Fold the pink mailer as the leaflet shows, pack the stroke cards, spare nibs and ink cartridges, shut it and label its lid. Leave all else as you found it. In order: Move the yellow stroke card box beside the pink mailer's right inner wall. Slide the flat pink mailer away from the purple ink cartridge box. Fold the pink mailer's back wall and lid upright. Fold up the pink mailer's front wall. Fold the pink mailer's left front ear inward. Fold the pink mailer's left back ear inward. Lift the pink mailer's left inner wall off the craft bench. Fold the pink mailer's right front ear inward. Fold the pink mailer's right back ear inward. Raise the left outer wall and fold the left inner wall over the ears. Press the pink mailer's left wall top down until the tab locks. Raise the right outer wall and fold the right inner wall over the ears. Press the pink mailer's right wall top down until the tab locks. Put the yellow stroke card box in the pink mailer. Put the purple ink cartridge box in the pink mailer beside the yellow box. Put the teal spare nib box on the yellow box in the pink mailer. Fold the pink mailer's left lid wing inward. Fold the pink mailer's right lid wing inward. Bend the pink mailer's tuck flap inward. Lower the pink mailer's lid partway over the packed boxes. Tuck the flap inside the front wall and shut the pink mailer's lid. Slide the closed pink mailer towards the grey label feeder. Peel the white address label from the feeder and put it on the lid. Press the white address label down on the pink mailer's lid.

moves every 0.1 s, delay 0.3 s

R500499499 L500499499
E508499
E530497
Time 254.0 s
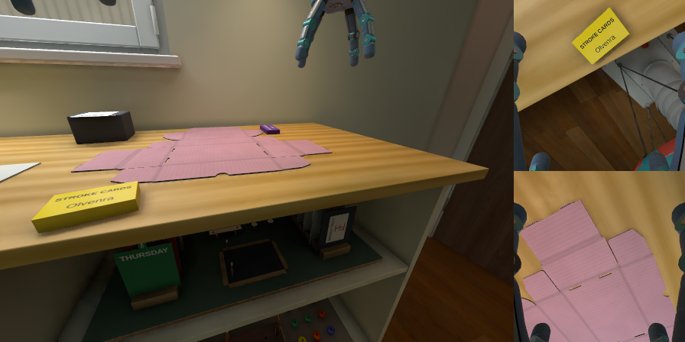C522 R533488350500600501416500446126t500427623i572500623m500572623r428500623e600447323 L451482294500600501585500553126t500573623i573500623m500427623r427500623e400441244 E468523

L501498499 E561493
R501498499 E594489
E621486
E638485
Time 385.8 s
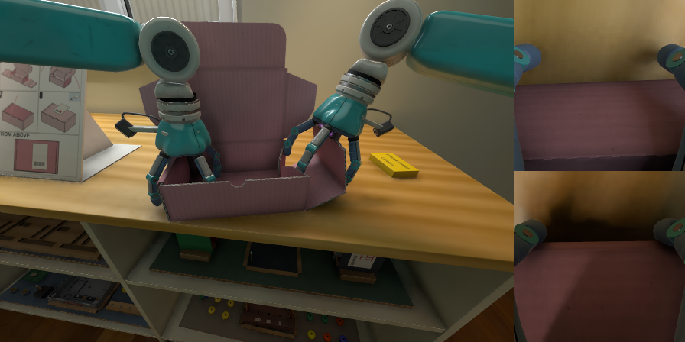C531 R525545327466594496442476422100t500443623i558500623m500556623r443500623e601509285 L468554323493600501424494565114t500561623i562500623m500434623r439500623e407491292 E500531

R492497500t500503501i493500501 Lr518500502
R495499500500500499500i493500501 Lm500506502
Rt500503501
Rm500501499
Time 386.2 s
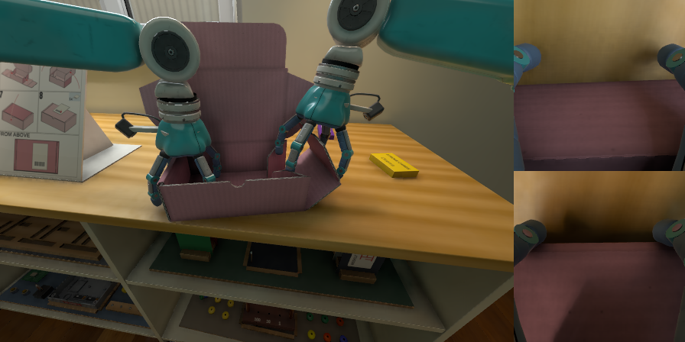C531 R522543327482598497439487422100t500443623i558500623m500557623r443500623e592503290 L469554323493600501424494564114t500561623i562500623m500434623r439500623e407491292 E500531

Rt500503500
R495499500500499499500i492500500 Lm500506503
R491498499500499497500t500503500i492500501
R488496499500500499500t500502500i494500501m500503500r498500499
R488494499500500505500
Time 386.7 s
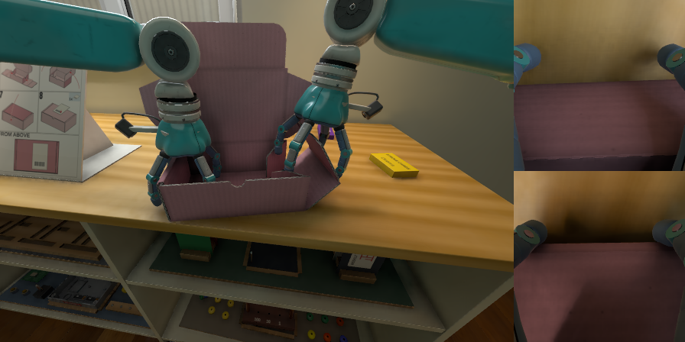C531 R522543327483598497439487422100t500443623i557500623m500556623r443500623e591503291 L469554323493600501424494564114t500561623i562500623m500434623r439500623e407491292 E500531

R489491499499500512500t500496500i501500501m500508500r493500499 Lr517500502
R489489499498500517500t500495501i502500501m500508500r492500500
R490489499497500520500t500492500i506500501m500507500r492500500
R491488499497501521500t500491500i509500500m500505500r494500500 Lm500505501
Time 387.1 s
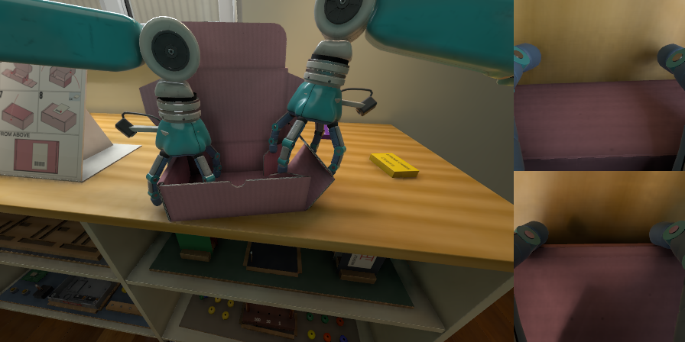C531 R519541327482598498440487421100t500444623i555500623m500557623r443500623e590502292 L469554323493600500424495565114t500561623i562500623m500434624r439500623e407491292 E500531

R492489499498501520500i509500500
R494490499498501519500t500491499i515500498m500507500r493500500
R497492499497501518500i514500497
R499494500498501516500i510500497
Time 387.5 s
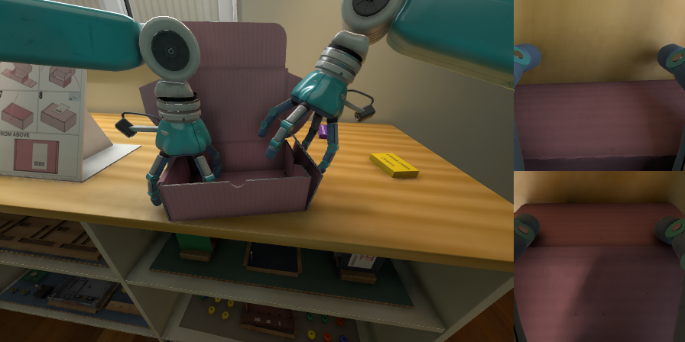C531 R514536326452588494448466422120t500434623i563500624m500567623r433500623e596509286 L469554323493600500424495565114t500561623i562500623m500434624r439500623e407491292 E500531

R500496501499500511500m500501500
Ri498500501 Lr516500502
R499499501500500501500i496500501
R499499501i496500501
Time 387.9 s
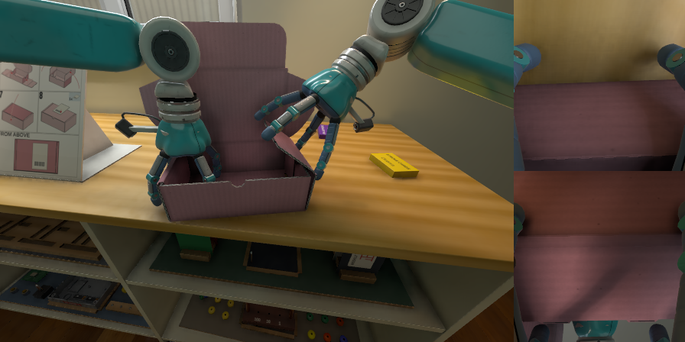C531 R512533326433574492457452424126t500426622i578500622m500574623r426500622e598515282 L469554323493600501424494564114t500561623i562500623m500434623r439500623e407491292 E500531

hold
Ri497500501
R501500501500500503500i498500501m500495501r504500501
R505500501499500509500m500495500
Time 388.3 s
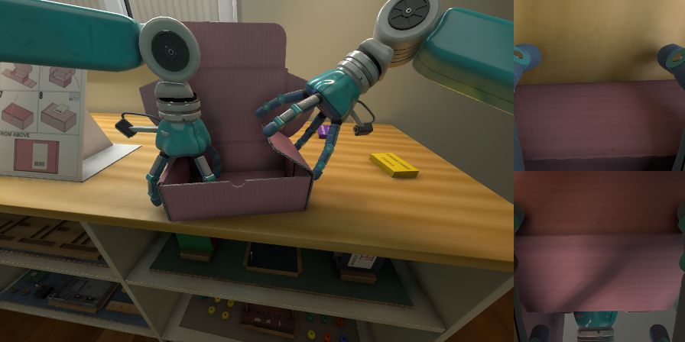C531 R512533326430571491459450424126t500426622i576500622m500574623r426500623e599516281 L469554323493600500424494564114t500561623i562500623m500434623r439500623e407491292 E500531

R508500501499500511500m500495500r506500500
R507502501499500508500m500496500r505500500
R504503501m500489500r511500500
R502504501500500500500t500507503i488500504m500491502r508500503
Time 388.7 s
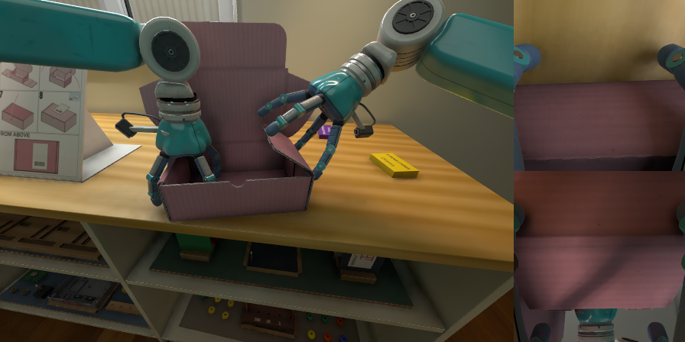C531 R514532326424565491463446424126t500426622i575500622m500569623r430500623e601519278 L469554323493600500424494564114t500561623i562500623m500434623r439500623e407491292 E500531

R501504500501500497500 Lr515500502
R500505500503501494500t500509502i487500503m500495501r505500501
R499504499505502491500i490500502r505500500
R499504498507503489500
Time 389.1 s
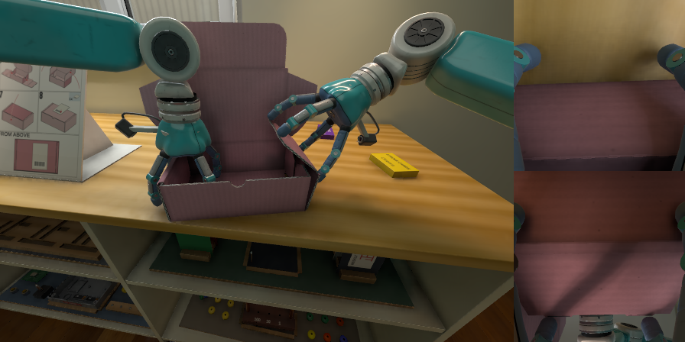C531 R516534326422562490465444425117t500429624i571500624m500560624r439500625e602520277 L469554323493600500424494564114t500561623i562500623m500434623r439500623e407491292 E500531

R499504498508503486500t500503500i493500501m500496500r503500500
R499506498509503483500t500504500i493500501m500496500r503500500
R498506498509503481500t500504500i493500500m500495500r504500500
R497504499509503479500t500504499i494500499m500495499r504500499
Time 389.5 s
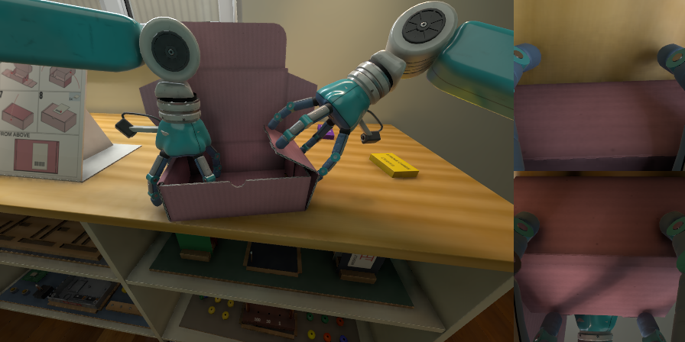C531 R516536325432573499455457422106t500437625i563500625m500556625r444500625e603517279 L469554323493600500424494564114t500561623i562500623m500434623r439500623e407491292 E500531

R497506499508503478500t500505499i493500499m500493499r506500499
R498510499508503478500t500507499i491500499m500491499r508500499
R500514499509504479500t500509499i489500499m500488499r510500498
R501519499510504479500t500510499i488500499m500484499r512500498
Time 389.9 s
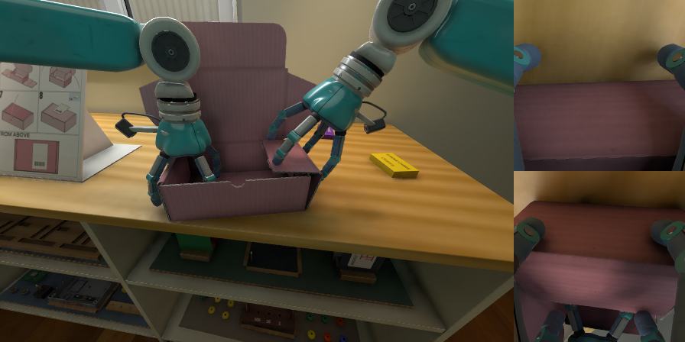C531 R516539325457589513442484420095t500442625i556500625m500551624r449500625e599510285 L469554323493600500424495564114t500561623i562500623m500434623r439500623e407491292 E500531

R503520502509503482500t500511499i487500498m500480499r513500498 Lm500505502
R505518506507502487500t500512498i486500497m500477498r513500497 Lr515500502
R508519509506502490500t500514498i483500496m500473498r515500497 L495514497
R509521511506502491500t500514497i480500495m500470497r514500496
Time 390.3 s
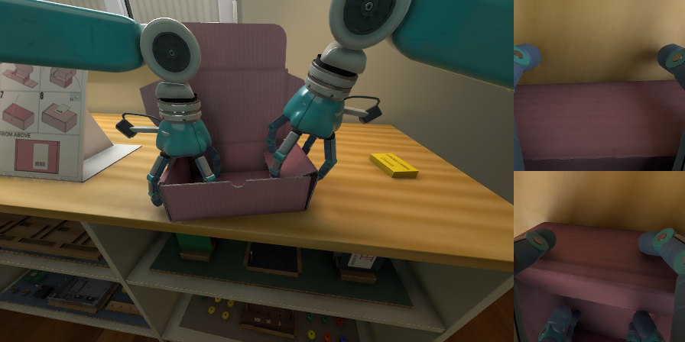C531 R515542324481595526438509422084t500452624i545500624m500549622r459500623e593507289 L469555323493600500423494564114t500561623i562500623m500434623r438500623e407492293 E500531

R503510509507500493500t500514497i483500495m500473495r514500496
R500502507507500494500t500508498i491500498m500485497r508500498
R500501507506501494500t500509499i491500498m500486497r510500498
R501502507505501495500t500508499i491500498m500487497r510500498 Lr514500503
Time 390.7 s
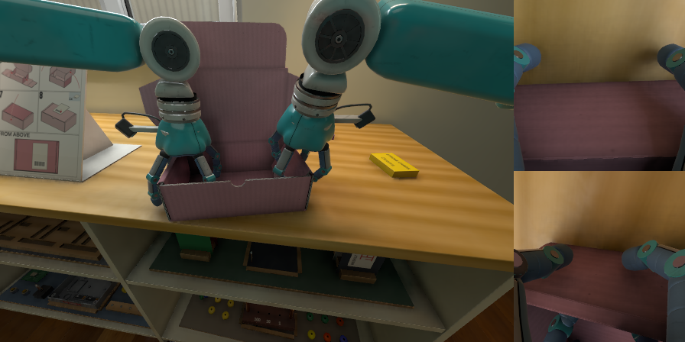C531 R517547327494594534437523426049t500468621i528500620m500530620r476500620e589507290 L469554323493600500424495564114t500561623i562500623m500434623r439500623e407491292 E500531

R501502507505501495500t500509498i490500497m500487496r510500497
R501502508505501495500t500509498i490500497m500488496r510500497
R502503510505501495500t500508498i488500496m500487495r511500496
R503504512506502495500t500507497i486500494m500487494r511500495 Lr513500502
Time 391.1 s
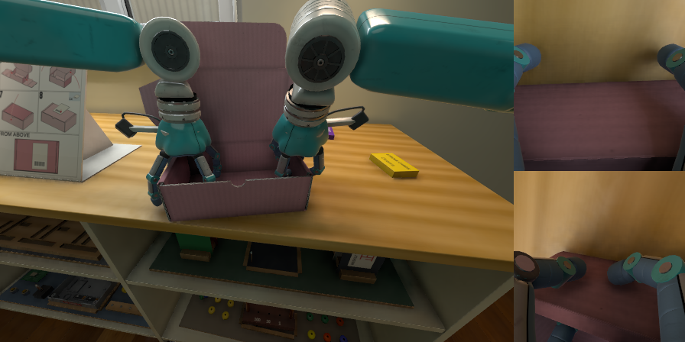C531 R517548330502591542439535429021t500479619i516500617m500513617r487500617e587506291 L469554323493600500424495564114t500561623i562500623m500434623r439500623e407491292 E500531

R504505512505502496500t500508496i485500493m500486492r512500494
R504505510t500509495i484500492m500486491r513500493
R504506509502501499500t500510494i483500491m500485490r513500492 Lm500507502
Rt500511494i482500491m500484490r514500492
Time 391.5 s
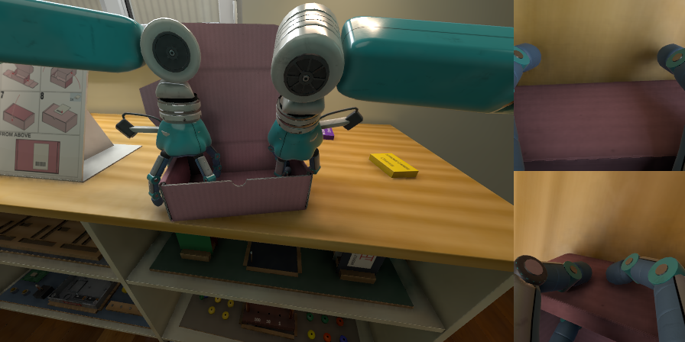C531 R516548332509586550441545433014t500483620i516500619m500510618r490500617e583505292 L469555323493600501423494564115t500561623i562500623m500433623r438500623e407492293 E500531

R505507509t500512493i481500489m500483489r515500491
R505508509501501499500t500513493i480500489m500482489r516500491
R505508509502501499500t500513492i479500488m500481487r517500489
R505509510t500514492i478500488m500480487r518500489
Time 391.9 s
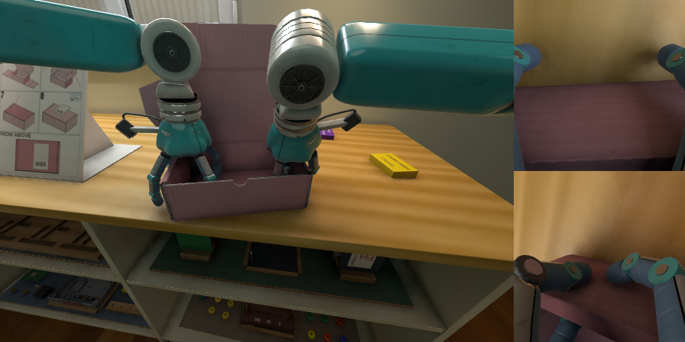C531 R516549332509585552442547434014t500483620i516500618m500510618r490500617e583505292 L469555323493600501423494563115t500561623i562500623m500433623r438500623e408492293 E500531

R504509510501502499500t500515491i477500486m500479486r519500488 Lm500508503
Ri476500486m500479485r520500487
Rt500516490i475500485m500478484r521500486
Rt500517489i474500483m500477483r521500485
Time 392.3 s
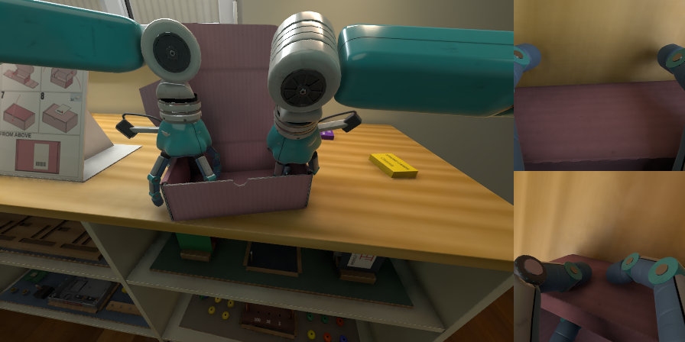C531 R516549332509584554442548435014t500483620i516500618m500510617r490500617e583506292 L469555323493600501423494563115t500561623i562500623m500433623r438500623e408492293 E500531

Rt500518489i473500483m500476482r522500484
R505509511501501498500t500516490i476500485m500478484r520500486 Lm500509502
R505510514503500496500t500510494i483500491m500485491r514500492
R505510516503500495500t500505497i489500496m500491496r507500497 Lr515500502
Rt500502499i494500499m500495499r503500500
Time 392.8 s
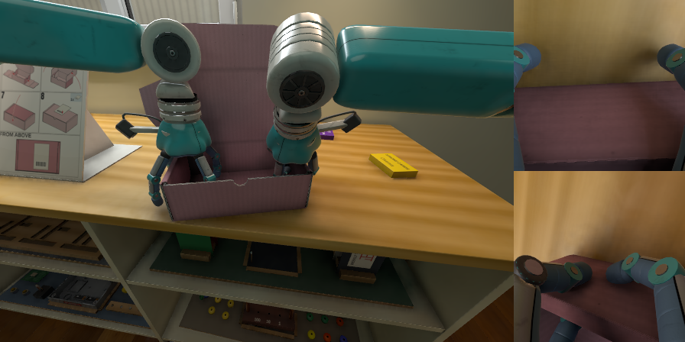C531 R516549332510583555442549435014t500483619i516500618m500510617r490500616e583506292 L469555323493600500423495563115t500561623i562500623m500433623r438500623e408492293 E500531

R506509511t500501500i497500500m500499501r499500502
Rt500499501i499500501m500501502r497500503 Lm500510503
Rt500498501i501500502m500502502r496500503
R505507507500501499500t500496502i502500502m500502502r496500503 Lr513500502
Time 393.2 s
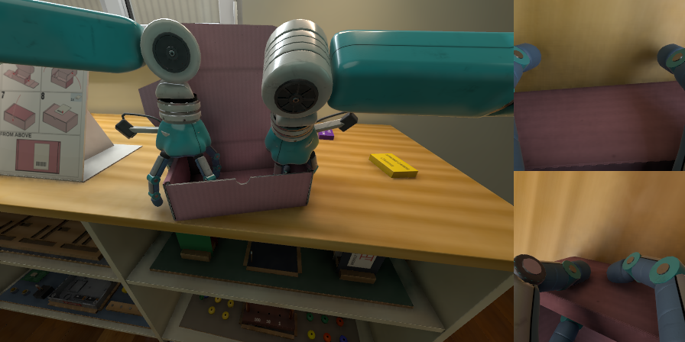C531 R516549334512581557445553436016t500482620i517500618m500511618r490500617e582505293 L468555323493600501423494563115t500561623i562500623m500433623r439500623e407492293 E500531

Ri503500501m500501501
Rt500497501i503500501m500501501r497500501
Rm500501501r497500501 Lm500511503
Ri502500501
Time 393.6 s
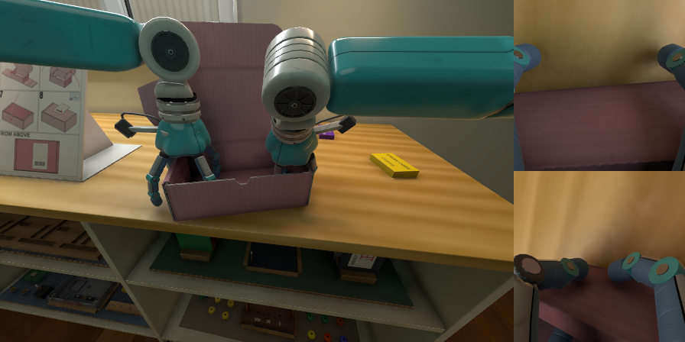C531 R517550335513581558445554436023t500479621i519500621m500516620r486500620e582505292 L468554323493600501423494564115t500561623i562500623m500433623r439500623e407491292 E500531

Rm500501501 Lm500512503r512500503
Rr498500501
Rt500499500
Ri501500500 Lr511500502
Lm500513503
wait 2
Lr510500502
hold
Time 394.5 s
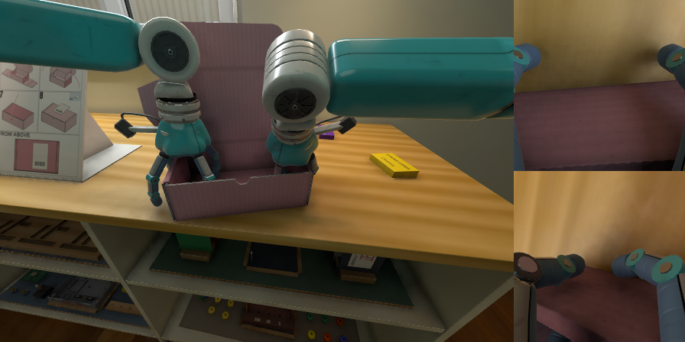C531 R517550336513581558445554437028t500476622i522500622m500518621r482500622e582505292 L468554323493600501423494564115t500561623i562500623m500433623r439500623e407491292 E500531

Lm500514503
hold
hold
Rr499500500
Lm500515503r509500503
hold
hold
Lr509500502
Lm500515503
Lr508500502
Lm500516503
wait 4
Lm500517503r507500502
hold
Lr507500501
hold
hold
hold
Lm500518503r507500502
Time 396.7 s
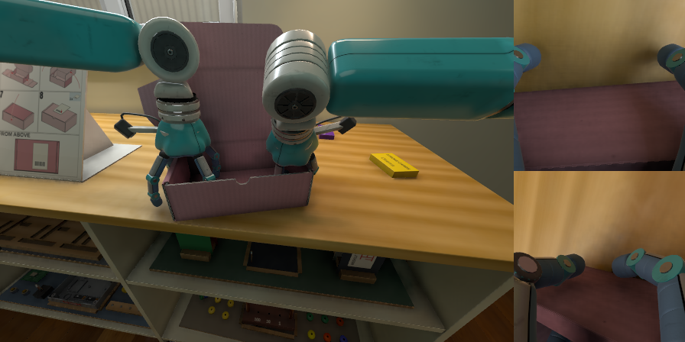C531 R517550336513581558445554437028t500476622i522500622m500518621r481500622e582505292 L468555323493600501423494563115t500561623i562500623m500433623r439500623e407491292 E500531

Lr506500502
hold
hold
hold
Lm500519504r506500503
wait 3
R500500501500500500500
hold
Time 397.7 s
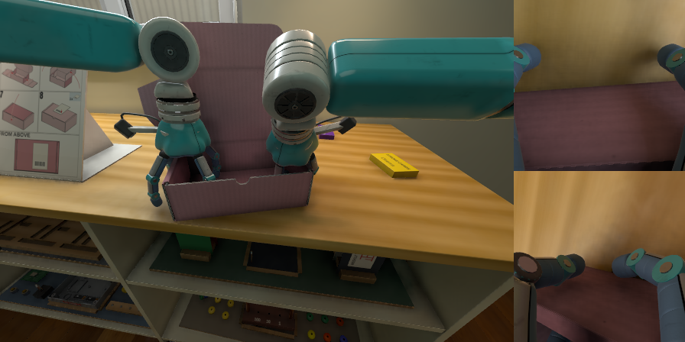C531 R517550336513581558445554437028t500476622i522500622m500518621r481500622e582505292 L468554323493600501423494563114t500561623i562500623m500433623r439500624e407491292 E500531

Rt500501500m500499500r501500500 Lr505500502
Lm500520503
Rr500500501
Rt500497501i503500501m500504501r496500501 Lr505500501
Rt500494501i507500501m500510501r490500501
Rt500493501i508500501m500513502r488500501
Ri506500501m500512502
Rm500506500 Lr504500502
Rm500502500r498500500 Lm500521503
hold
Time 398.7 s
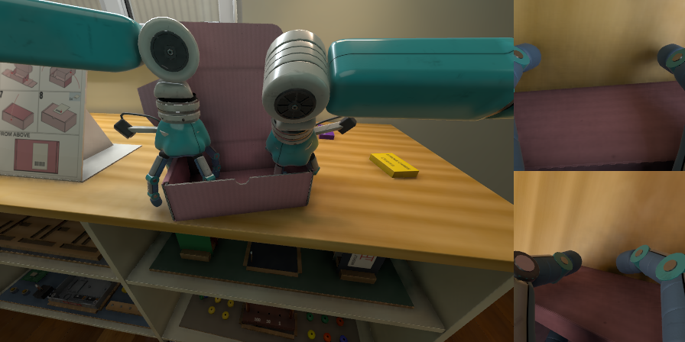C531 R517550336513581558444554437040t500472623i527500623m500525623r474500623e582505292 L468554323493600500423494563114t500561623i562500623m500433623r439500623e407491292 E500531

R500499502
R501499504499498501500
R502499505498497501500
R501499504499498501500
hold
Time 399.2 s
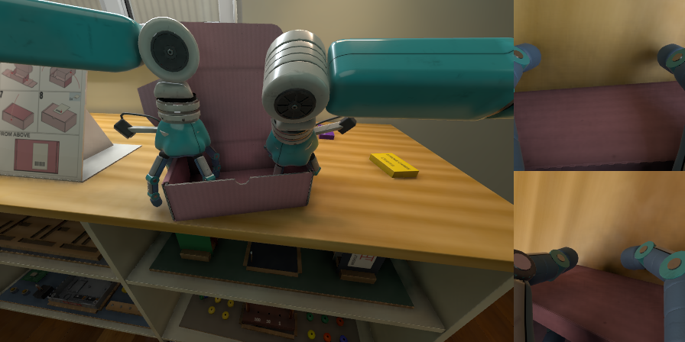C531 R517550336513581558445554436048t500470623i530500623m500531623r469500623e582505292 L468554323493600500423494563114t500561623i562500623m500434623r439500623e407491292 E500531

R500500501
Rt500502500i497500500m500497500r503500500 Lm500522504
Rt500505500i495500500m500495500r505500500
R500500500i495500500m500495500r505500500 Lr503500502
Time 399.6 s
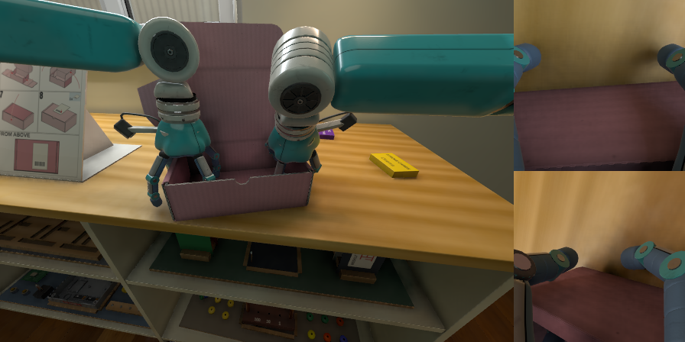C531 R518550337510582557446553435048t500470623i530500623m500531623r469500623e583505292 L468554323493600500423494563114t500561623i562500623m500434623r439500623e407491292 E500531

Rt500505500i495500500m500495500r505500500
Rt500505500i495500500m500495500r505500500
Rt500505500i495500500m500495500r505500500 Lm500522503
Rt500505500i495500500m500500499r505500500 Lr503500501
Rt500505500i495500500r506500500
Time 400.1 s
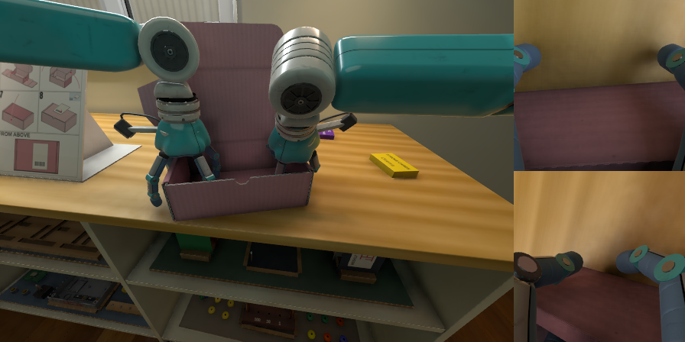C531 R518550337510582557446553435037t500476623i525500623m500526623r475500623e583505292 L468554323493600500423494563114t500561623i562500623m500434623r439500623e407491292 E500531

Rt500505500i495500500m500501500r501500500
Rt500505500i494500500
Rt500505500i494500500r500500499 Lm500523503
Rt500505500i494500500
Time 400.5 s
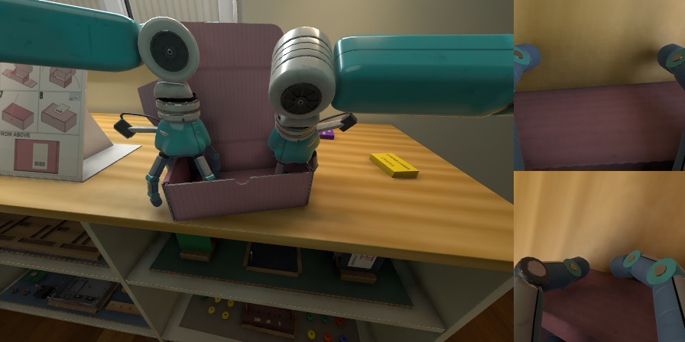C531 R517550337510582557446552435030t500482623i519500623m500525623r479500624e583505292 L468554323493600500423495563114t500561623i562500623m500434623r439500623e407491292 E500531

Rt500505500i494500500
Rt500505500i494500500 Lr502500501
Rt500505500i494500500
Rt500505500i493500500
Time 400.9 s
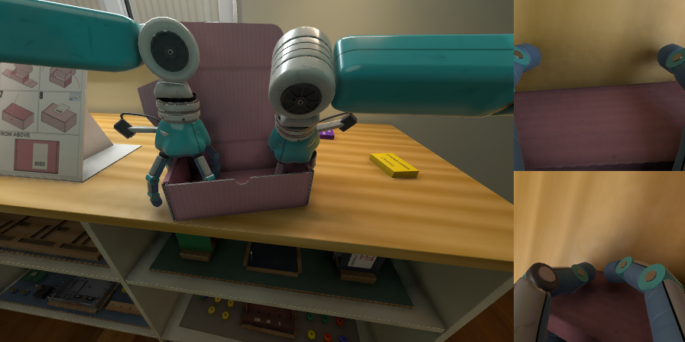C531 R517550337510582557446552435024t500488623i513500624m500526624r478500623e583505292 L468554323493600500423495563114t500561623i562500623m500434623r439500623e407491292 E500531

Rt500502499i496500498m500496499r504500499 Lr502500502
Rt500505497i492500495m500491497r509500497
Rt500508494i488500491m500486495r513500494
Rt500507495i489500493m500490496r511500495
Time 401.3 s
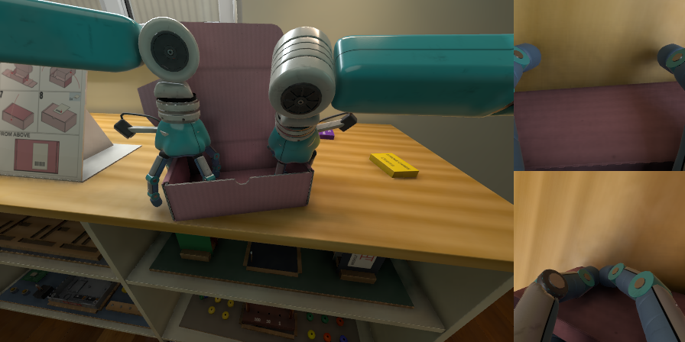C531 R518550337510582557446553435020t500492624i507500625m500526624r478500623e583505292 L468554323493600500423495563114t500561623i562500623m500434623r438500623e407491292 E500531

Ri489500493r511500495 Lm500523503
Rt500508496i488500493m500489496r512500495
Rt500509495i487500491m500488495r514500494
Rt500506497i490500494m500492497r510500496 Lr502500501
Rt500507496i489500493m500490496r511500495
Rt500508495i487500492m500489495r513500494
Rt500509495i486500491m500488495r514500494
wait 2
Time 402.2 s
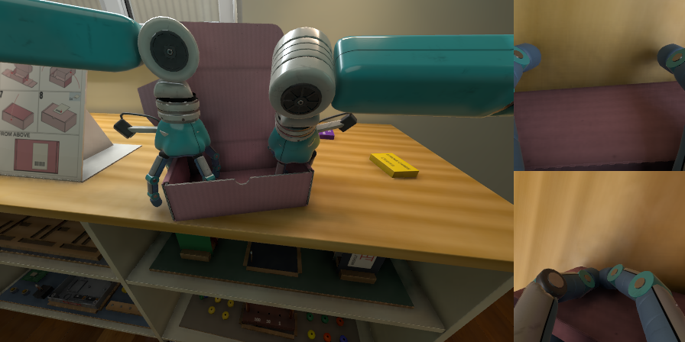C531 R517550337510582557446552434016t500493623i506500623m500522623r480500623e583505292 L468554323493600500423495563114t500561623i562500623m500434623r439500623e407491292 E500531

hold
R501501501i487500492m500489496r512499495 Lr501500501
R501503501501500499500t500506496i489499493m500492497r510499496
R501507501t500505497i491499495m500494498r508499497
R501510501502500499500t500504498i492499496m500496499r506499498
R501513501502500499500t500504498i494499496m500497499r505499498
R501516501502500499500t500503498i495500497m500496498
R502517501r504500498
